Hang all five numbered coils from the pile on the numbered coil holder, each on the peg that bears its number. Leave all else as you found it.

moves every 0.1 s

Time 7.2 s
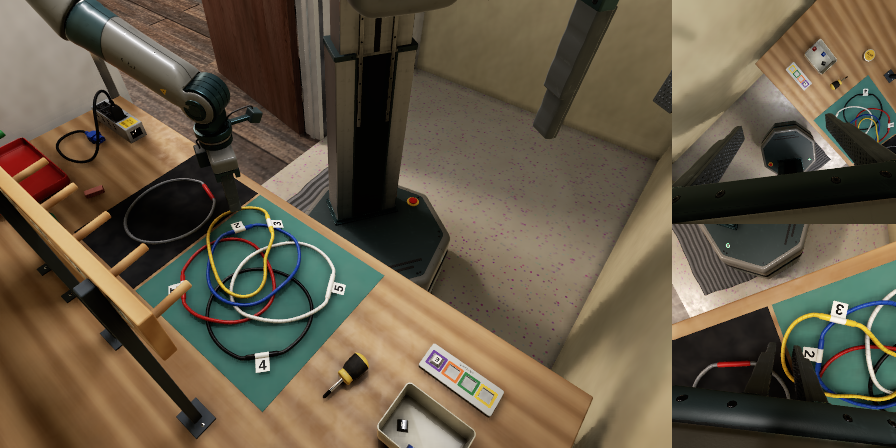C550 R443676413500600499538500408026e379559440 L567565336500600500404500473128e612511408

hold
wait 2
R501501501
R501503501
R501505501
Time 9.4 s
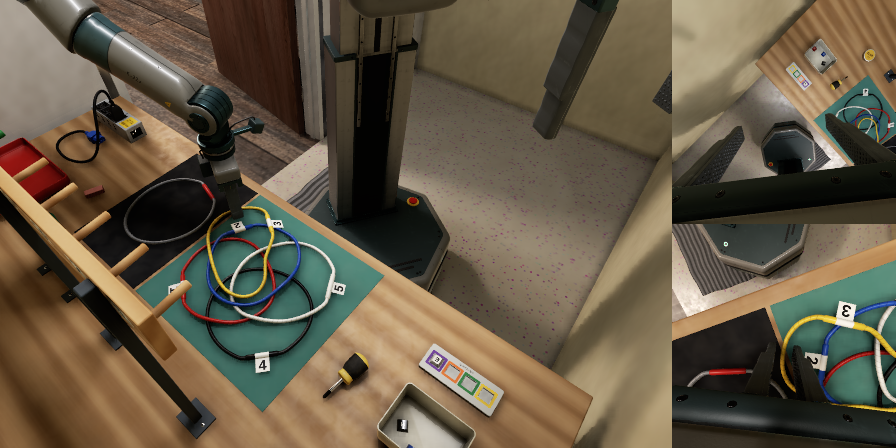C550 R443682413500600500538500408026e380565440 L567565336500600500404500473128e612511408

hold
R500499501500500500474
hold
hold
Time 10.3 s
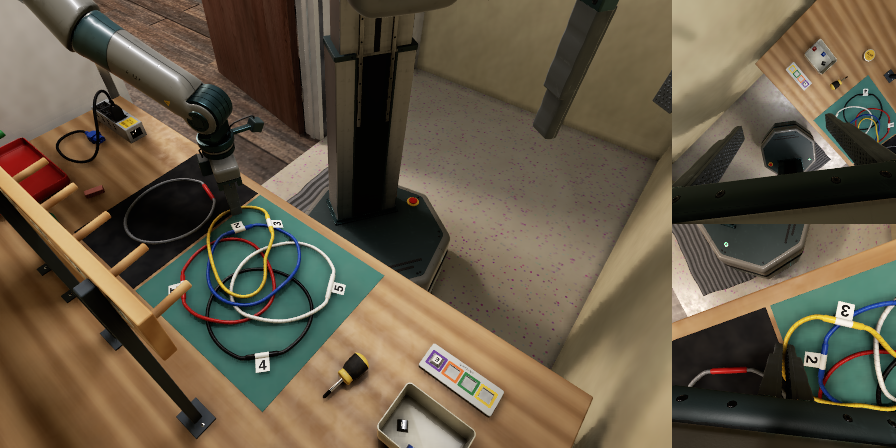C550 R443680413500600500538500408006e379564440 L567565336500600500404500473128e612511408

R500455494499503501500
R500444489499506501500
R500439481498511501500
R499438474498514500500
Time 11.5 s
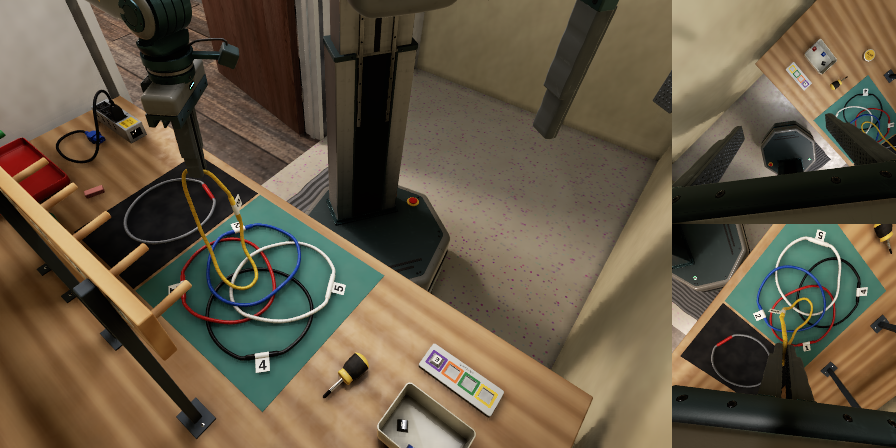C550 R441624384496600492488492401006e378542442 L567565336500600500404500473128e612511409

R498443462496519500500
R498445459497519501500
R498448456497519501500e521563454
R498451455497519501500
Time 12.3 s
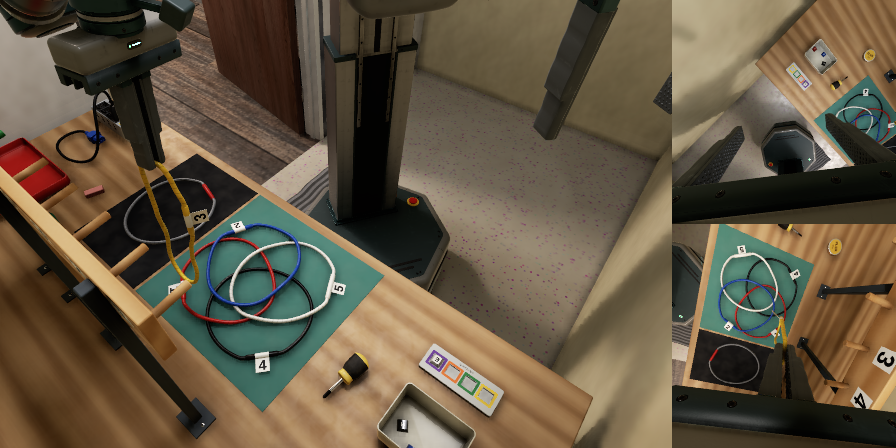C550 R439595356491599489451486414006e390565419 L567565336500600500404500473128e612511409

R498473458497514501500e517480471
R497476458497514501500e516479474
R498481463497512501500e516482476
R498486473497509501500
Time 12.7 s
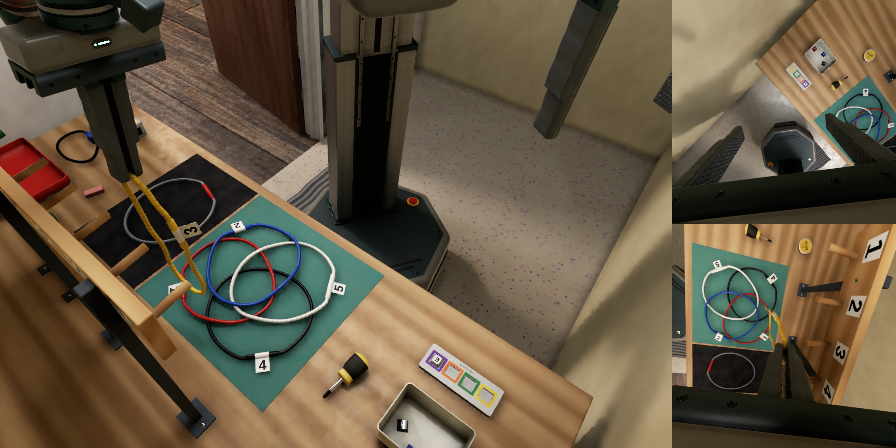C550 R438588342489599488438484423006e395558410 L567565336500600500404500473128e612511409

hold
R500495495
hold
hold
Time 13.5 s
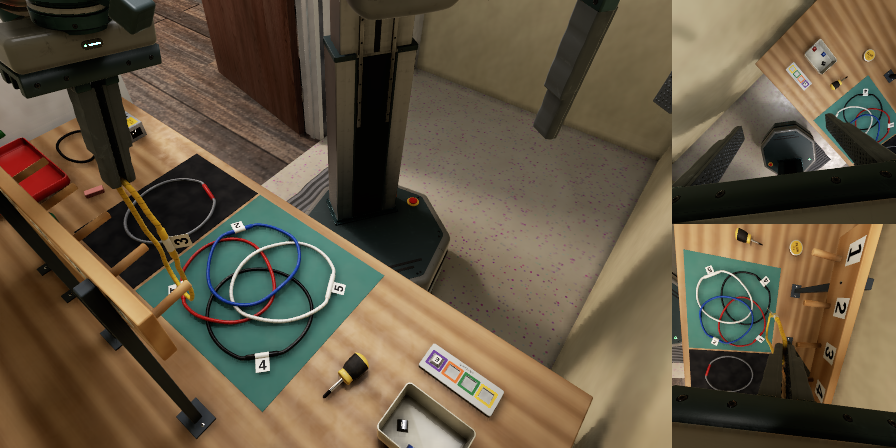C550 R438587340488598487436482425006e397557407 L567565336500600500404500473128e612511409

hold
hold
hold
hold
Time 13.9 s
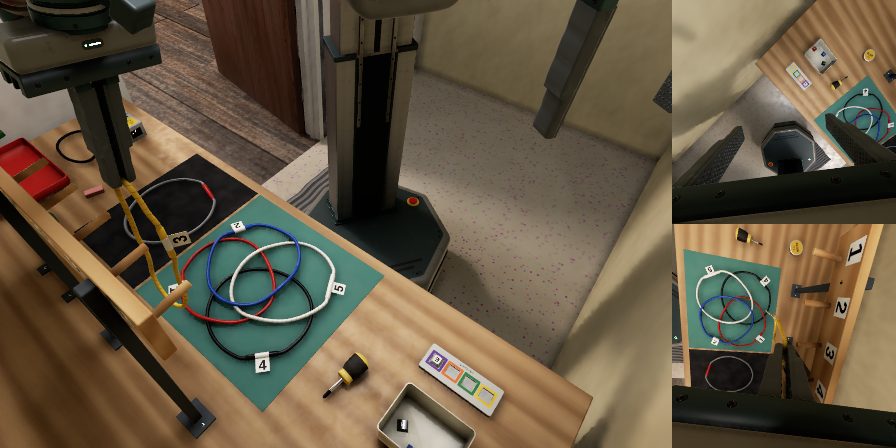C550 R438587340488598487436482425006e397557407 L567565336500600500404500473128e612511409

hold
hold
hold
hold
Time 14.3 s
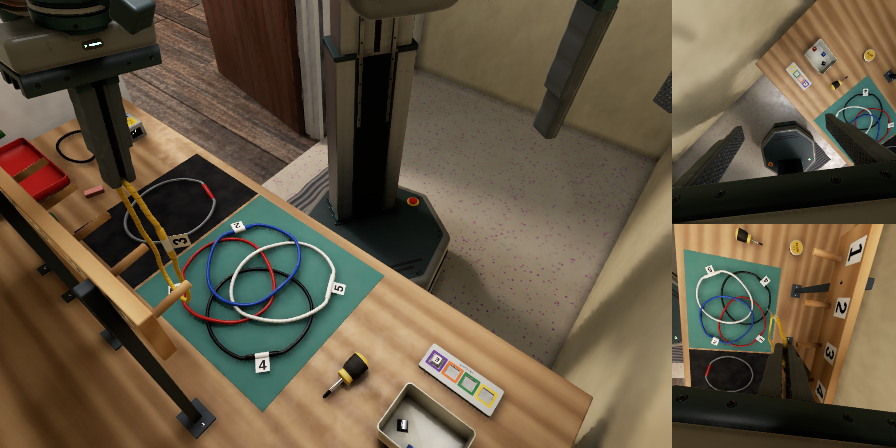C550 R438587340488598487436482425006e397557407 L567565336500600500404500473128e612511409

hold
hold
hold
hold
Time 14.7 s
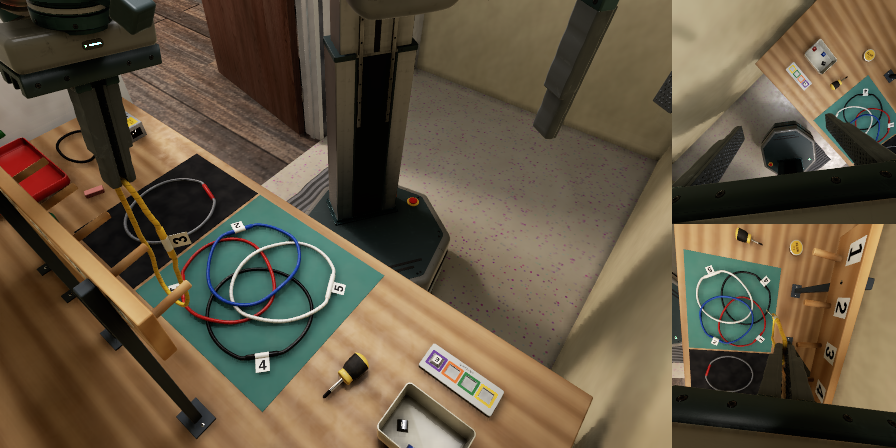C550 R438587340488598487436482425006e397557407 L567565336500600500404500473128e612511409

hold
hold
R494499493e500496500
R487500484e502492497
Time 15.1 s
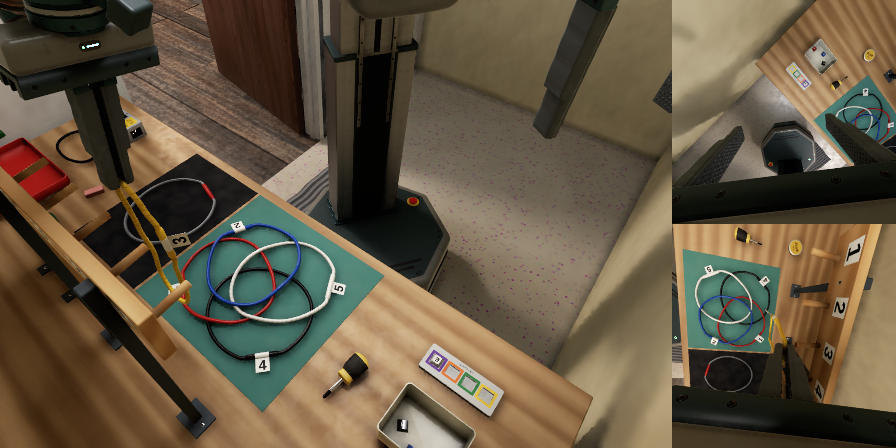C550 R437587338488598487436482425006e397557407 L567565336500600500404500473128e612511409

R481503477e501489498
R479506476e501491498
R483511481499500500500
R488514488
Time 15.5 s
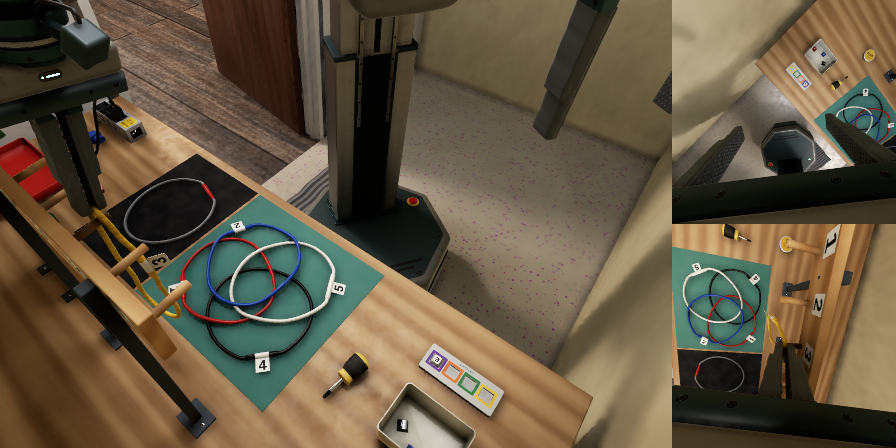C550 R431590331489599487436483425006e397553407 L567565336500600500404500473128e612511409

R494511494
hold
hold
hold
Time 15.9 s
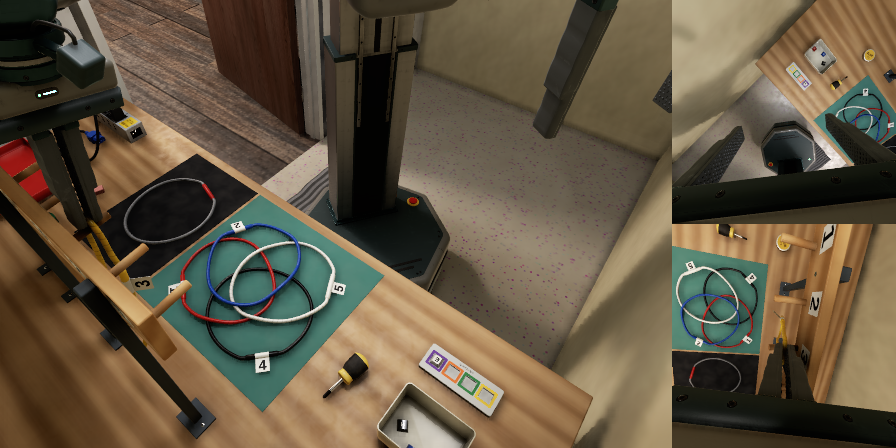C550 R429592330488598487436482425006e396554408 L567565337500600500404500473128e612511409

hold
hold
hold
hold
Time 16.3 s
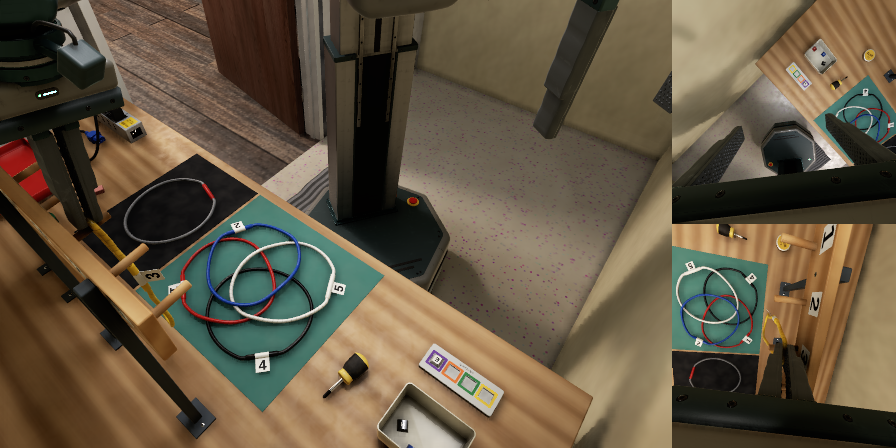C550 R429592329488598487436482425006e396554408 L567565336500600500404500473128e612511409

hold
R501499502500500500512
hold
hold
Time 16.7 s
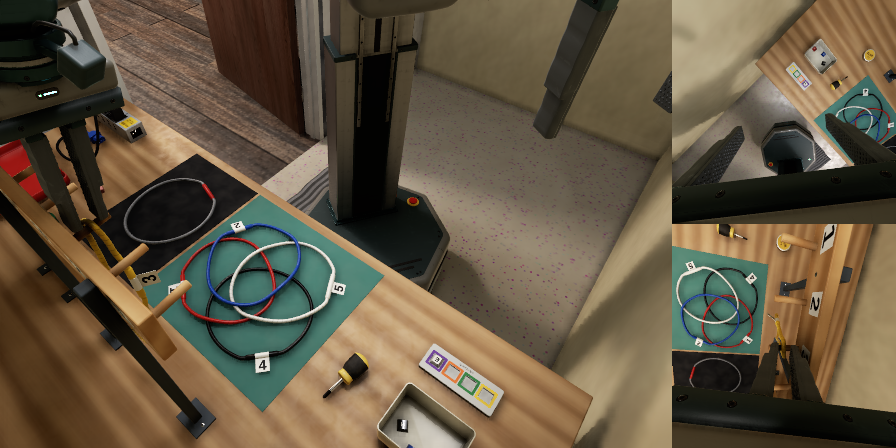C550 R429592330489598487436483425018e396554408 L567565336500600500404500473128e612511409

hold
hold
hold
hold
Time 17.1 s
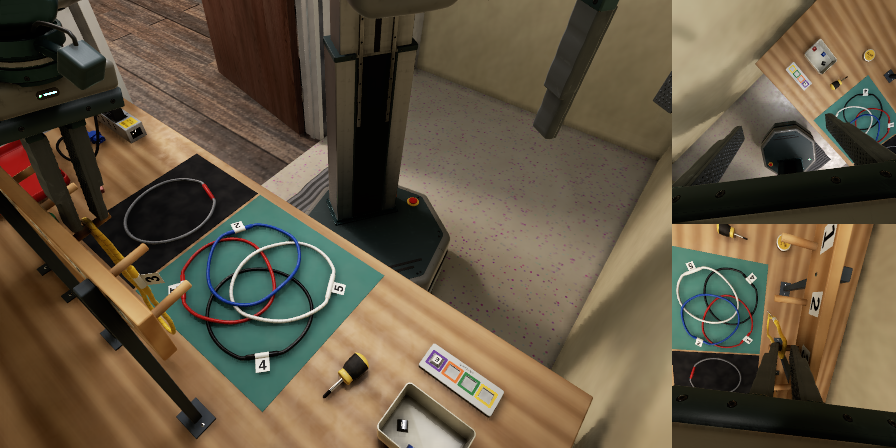C550 R429593330489598487436483425018e396554408 L567565336500600500404500473128e612511409

hold
R501498502
hold
hold
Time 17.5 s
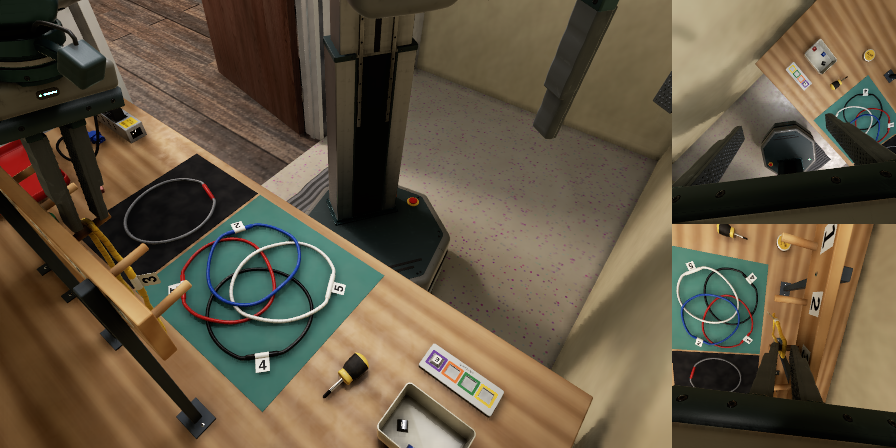C550 R429592330489598487436483425018e396554408 L567565336500600500404500473128e612511409

hold
hold
hold
hold
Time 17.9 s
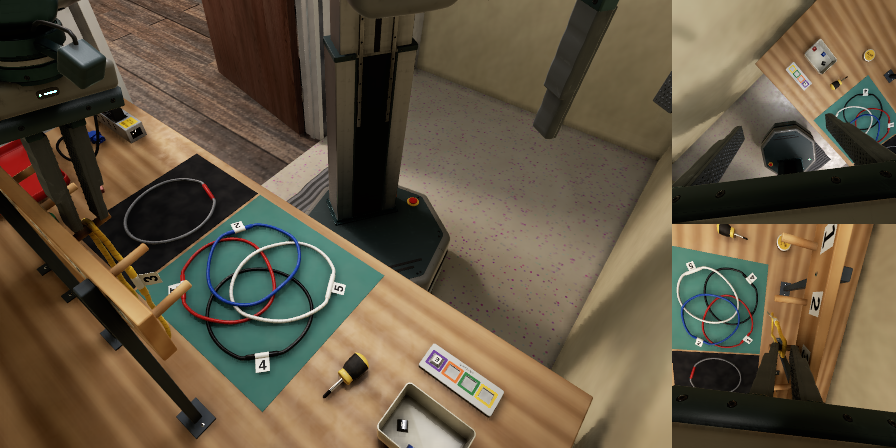C550 R429592330489598487436483425018e396554408 L567565336500600500404500473128e612511409

hold
hold
hold
hold
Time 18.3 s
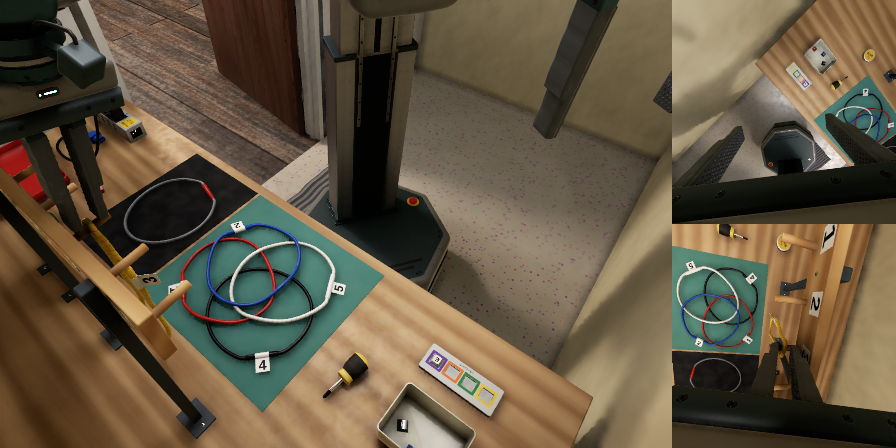C550 R429592330489598487436483425018e396554408 L567565336500600500404500473128e612511409

hold
hold
hold
hold
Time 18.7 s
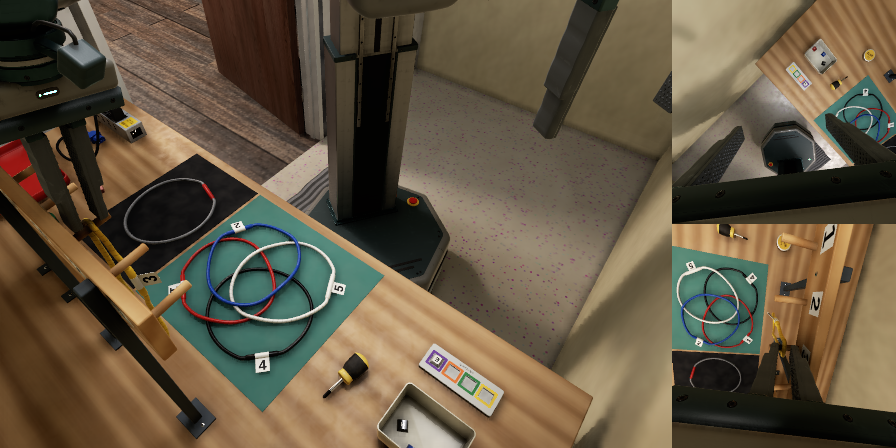C550 R429592330489598487436483425018e396554408 L567565336500600500404500473128e612511409

R504488506500501500500
R510480513500502500500
R521481526500505499500
R529491539501509498500e495493506 Le495503498
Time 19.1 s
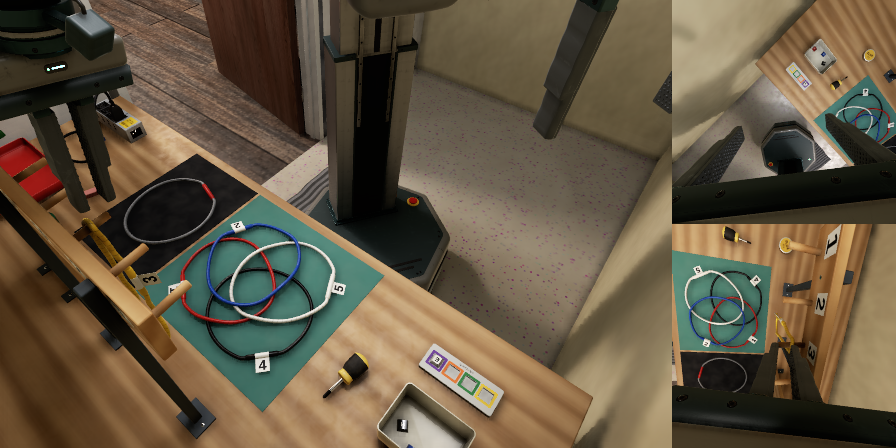C550 R432588333489599487434483426018e396553408 L567565336500600500404500473128e612511409

R531509548502511498500e490497513
R528525551502513497500e487500517
R522539550502513497500
R516548547502513496500
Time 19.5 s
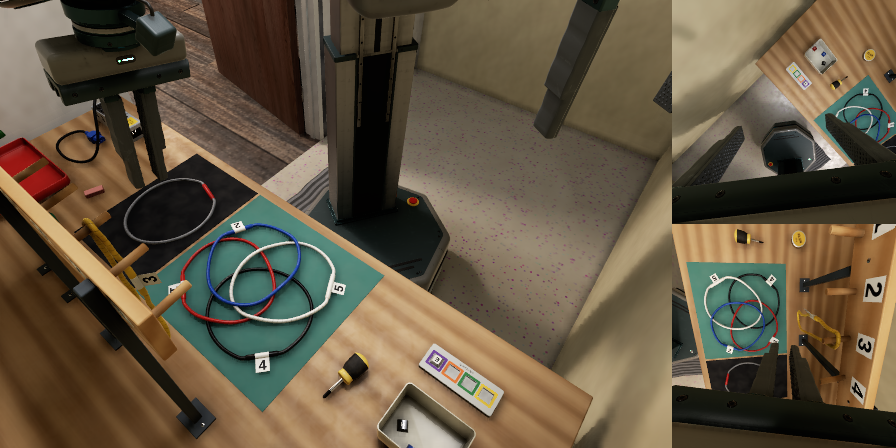C550 R442596350489599490424485437018e392553413 L567565337500600500404500473128e612511409

R510554543503513496500
R504558538503514496500
R499561532502514496500
R494562527502513497500
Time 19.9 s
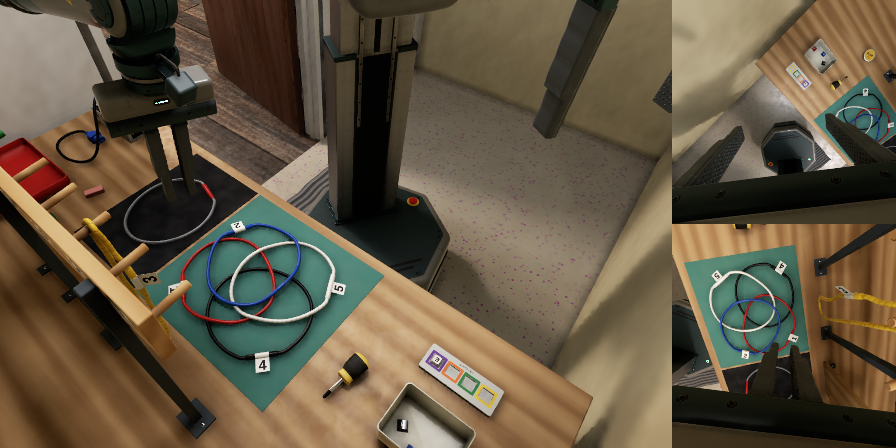C550 R443616361492599494414490450018e387556422 L567565336500600500404500473128e612511409

R490563524502513497500
R487563521502512497500
R486563519501512497500
R486563518501512497500
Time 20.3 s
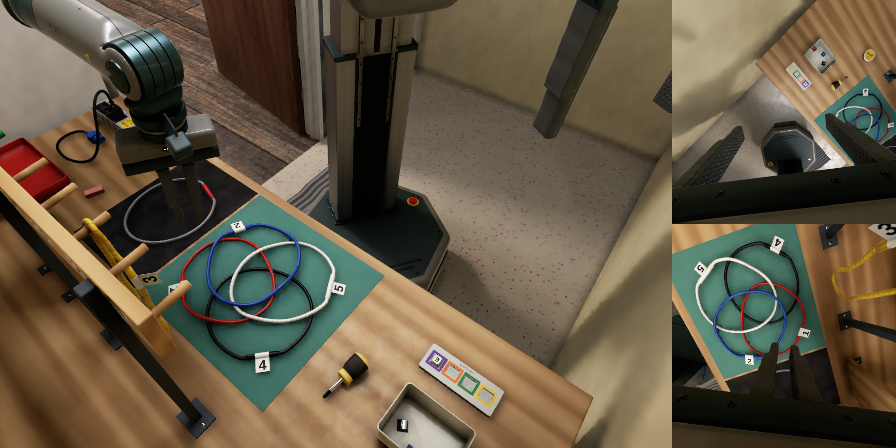C550 R439638368494600497408494462018e383557429 L567565336500600500404500473128e612511409

R487563516501513497500
R489564515501513497500
R492564512501513497500
R494562509501512497500
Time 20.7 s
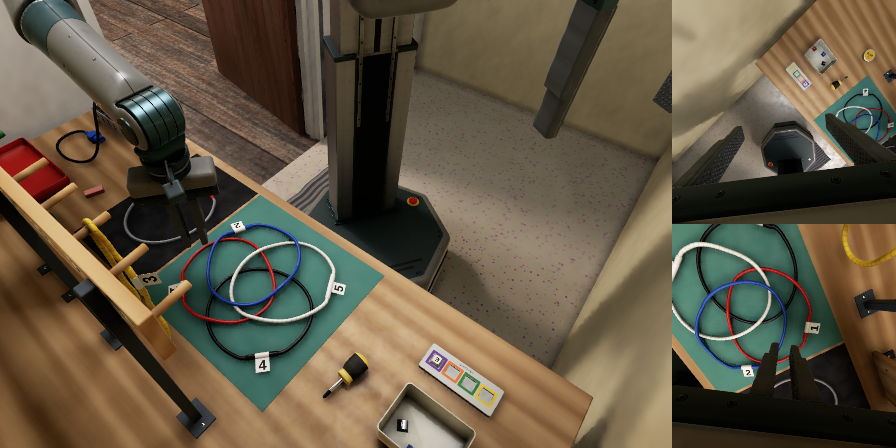C550 R435659372498600499403498476018e383560431 L567565337500600500404500473128e612511409

R497553507501510498500
R499540504500508498500
R500524503
hold
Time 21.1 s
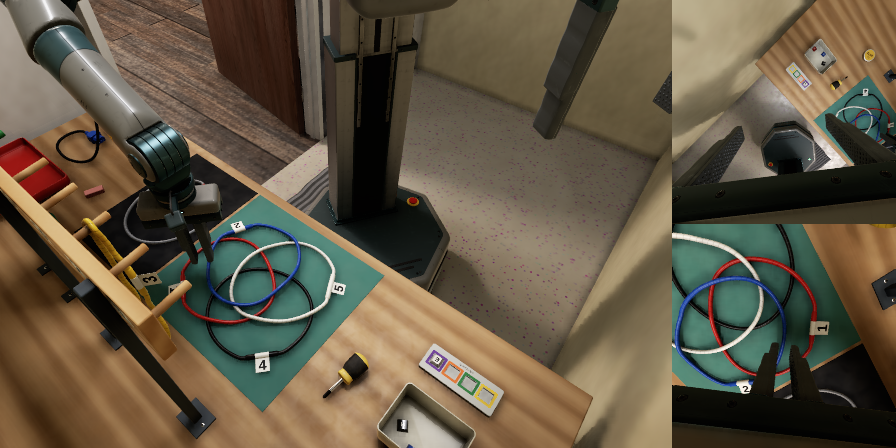C550 R435672373500600500401500485018e384565429 L567565336500600500404500473128e612511409

hold
hold
R500499501
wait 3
R500498500
hold
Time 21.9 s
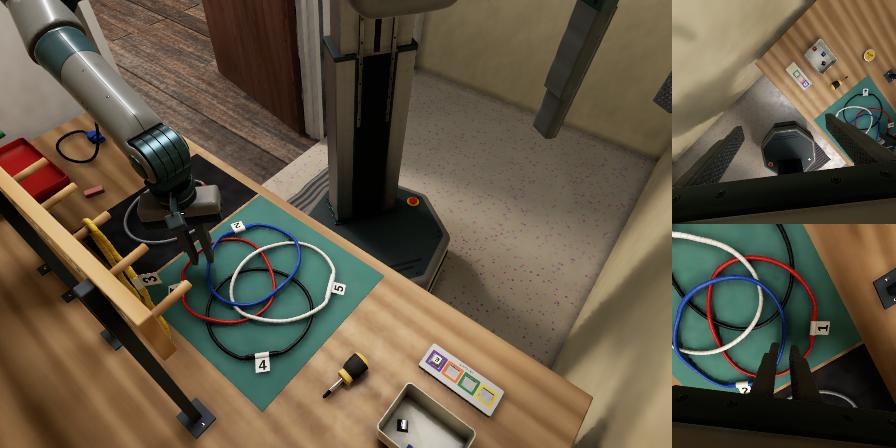C550 R435673373500600500401500485018e384565429 L567565336500600500404500473128e612511409

hold
R501499501
hold
hold
R502509502500500500508
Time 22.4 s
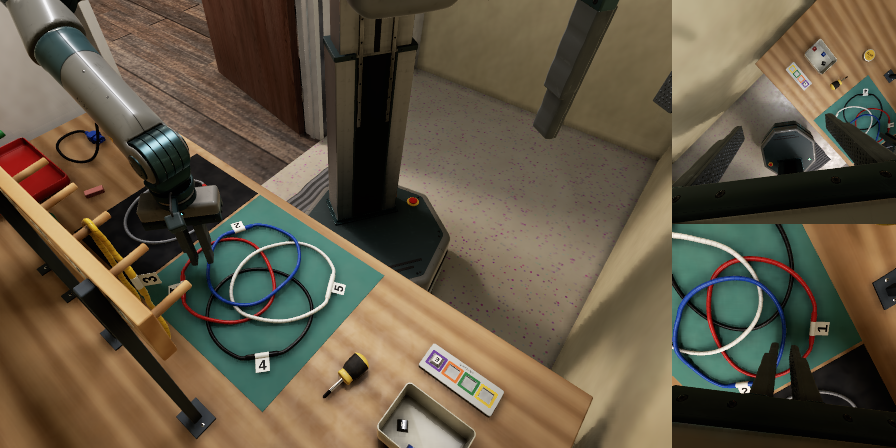C550 R435673373500600500401500485018e384565429 L567565336500600500404500473128e612511409

R503518502
R502524502
R501523501
R501516501
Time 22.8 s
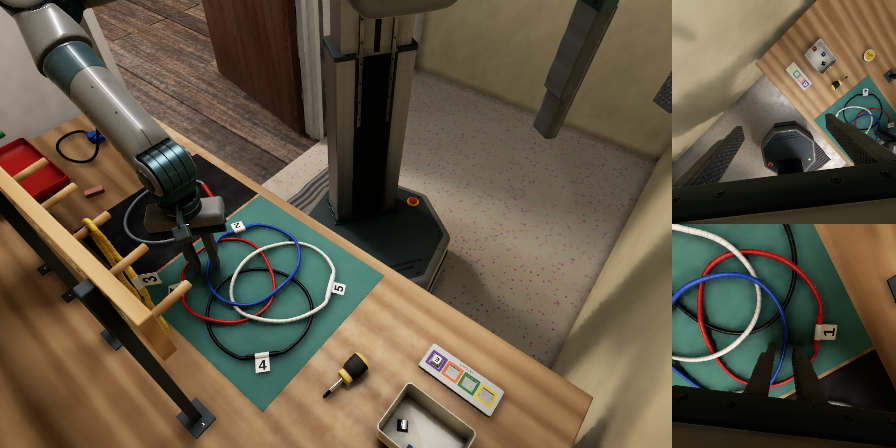C550 R435681373500600500401500485026e385569427 L567565336500600500404500473128e612511409

hold
hold
hold
hold
hold
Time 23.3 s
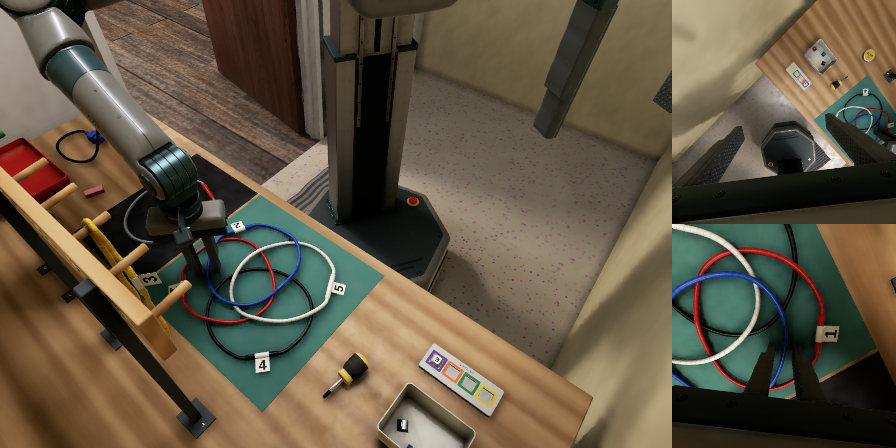C550 R435682373500600500401500485026e386570427 L567565337500600500404500473128e612511409

R501500501500500500474
hold
hold
hold
hold
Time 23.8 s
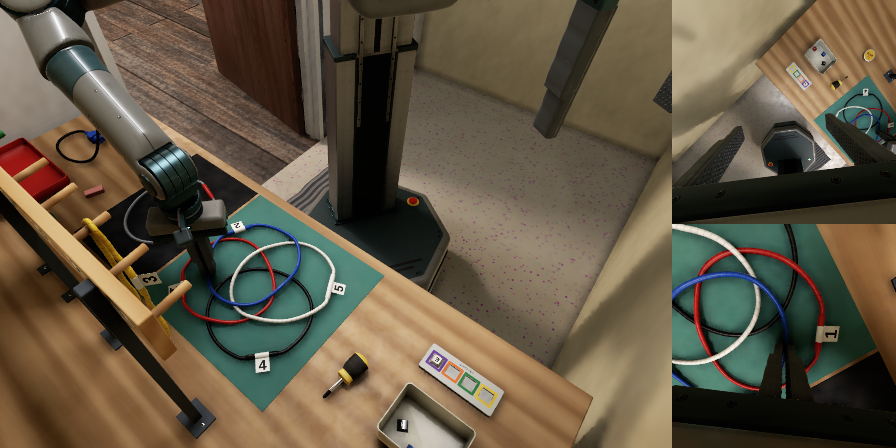C550 R435682373500600500401500485006e386570427 L567565337500600500404500473128e612511409

hold
R501485501
R501469500500499501500
R503449496500497501500
R506437492500495501500
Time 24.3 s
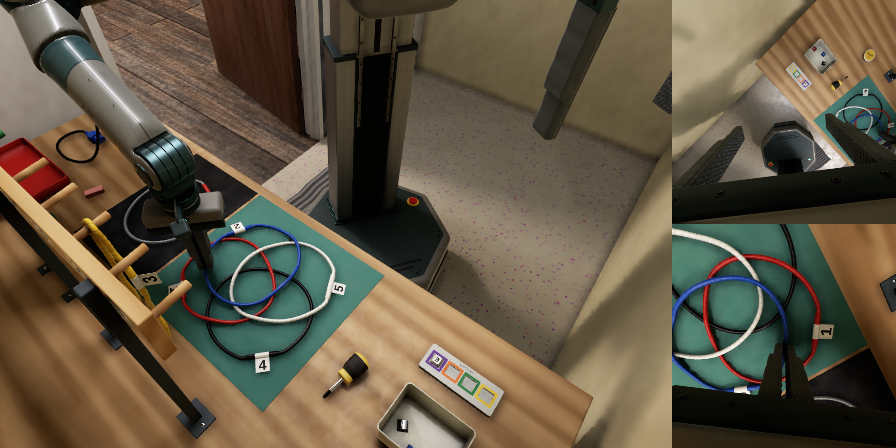C550 R435674373499600500401499484006e385566428 L567565336500600500404500473128e612511409

R509431487499491502500
R511429483499488503500
R513430479499486503500e504489489
R513430477498485503500
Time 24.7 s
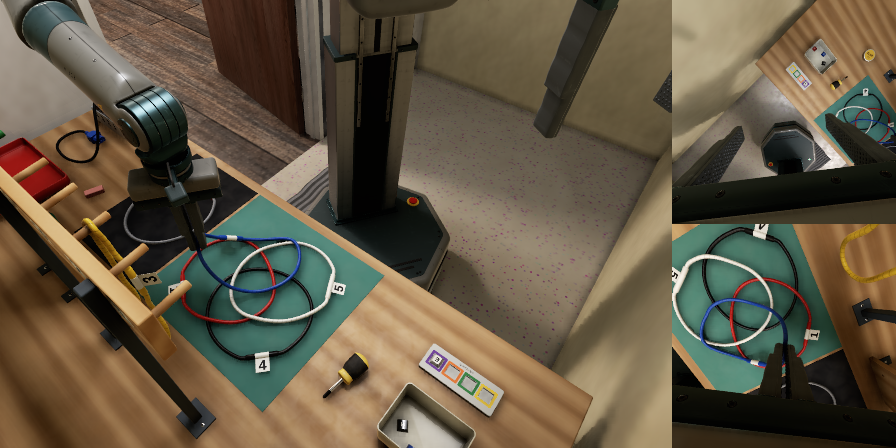C550 R438652367497600498404497472006e384561428 L567565337500600500404500473128e612511409

R514430477498485503500
R514430477498485503500
R514430477498485504500
R514431476498485504500
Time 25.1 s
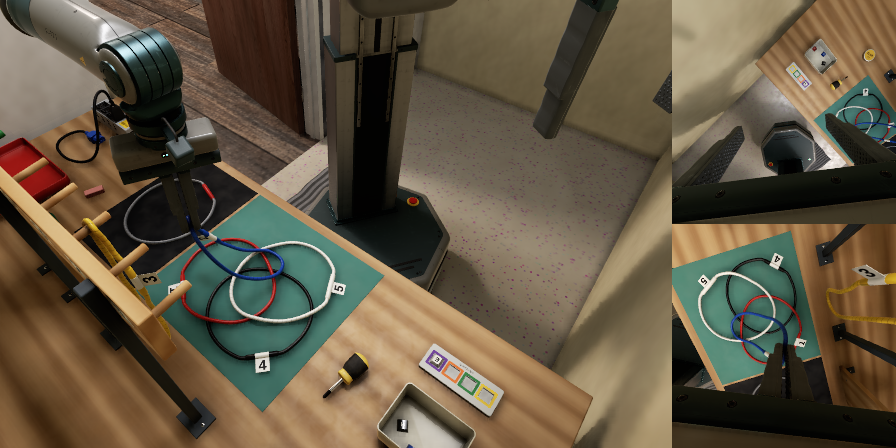C550 R443629359494600495410493456006e387559422 L567565337500600500404500473128e612511409

R514432473498485504500
R515433470498484504500
R515436465498484504500
R515440460498484504500e531490459
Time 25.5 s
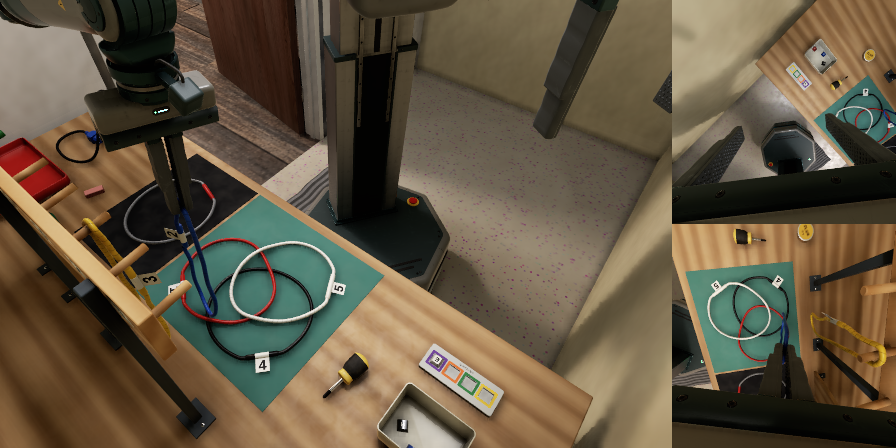C550 R447607348491599492420488441006e393557412 L567565336500600500404500473128e612511409

R514445454498484504500e533482459 Le497500499
R514450452498485504500e533473462 Le496501499
R512461456498487503500e529472469 Le495504499
R509471464498490503500e523479477
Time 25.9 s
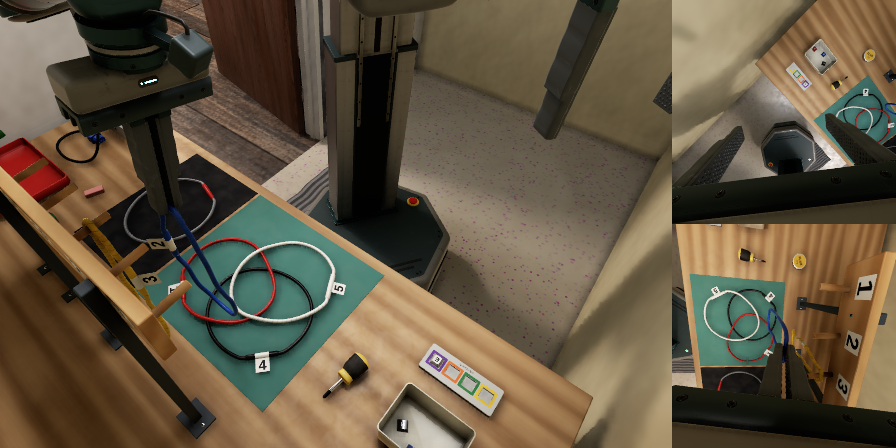C550 R452591333489599489432485428006e403550399 L567565336500600500404500473128e612510409

R505483478498494502500e516488485
R502491490
hold
hold
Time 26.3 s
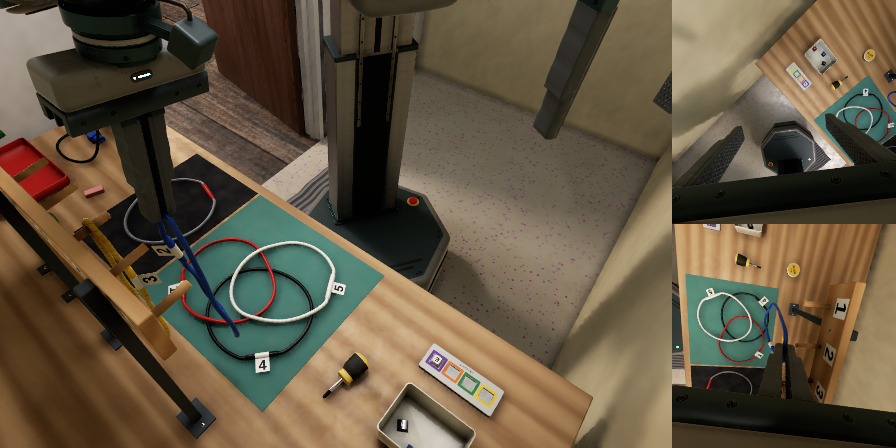C550 R453587327488599487436483425006e407547396 L567565336500600500404500473128e612510409

hold
hold
hold
hold
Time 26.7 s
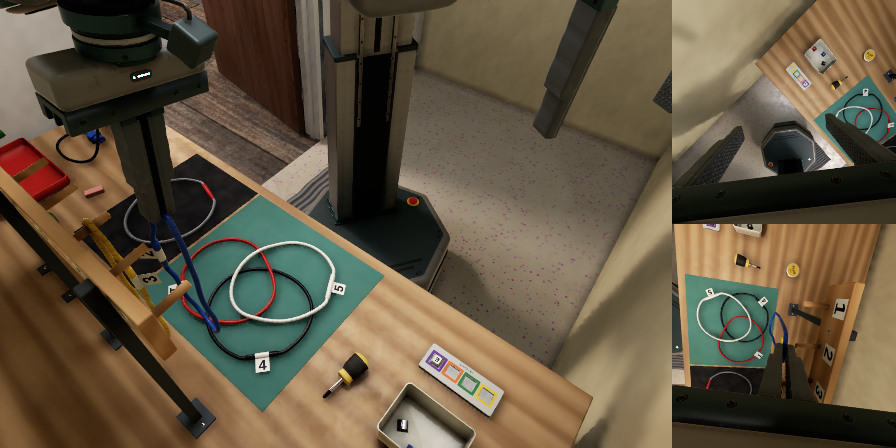C550 R453587327488599487436483425006e407547396 L567565336500600500404500473128e612510409

R501499502
hold
hold
R502498502
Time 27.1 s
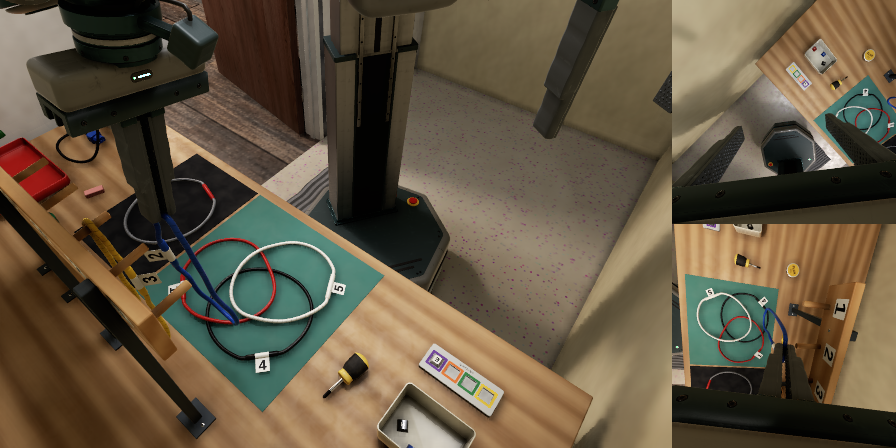C550 R453587327488599487436483425006e407547396 L567565336500600500404500473128e612510409

hold
hold
hold
hold
